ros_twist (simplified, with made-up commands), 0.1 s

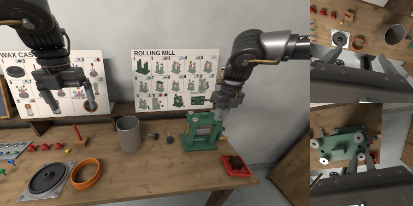R 508 -328 184, 0 0 -100, 10 -99 0, 23. L 486 227 293, 0 0 -100, 0 -100 0, 110. Base. Camera 140 -9 498, 85 -8 -52, -10 -100 0

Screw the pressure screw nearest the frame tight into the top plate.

right_twist: {linear: {x: 0.000, y: 0.000, z: 0.000}, angular: {x: 0.02, y: 0.00, z: -0.12}}
right_gripper: {position: 0.012}
left_twist: {linear: {x: 0.000, y: 0.000, z: 0.000}, angular: {x: 0.00, y: 0.00, z: 0.00}}
left_gripper: {position: 0.110}
cmd_vel: {linear: {x: 0.000, y: 0.000}, angular: {z: 0.00}}
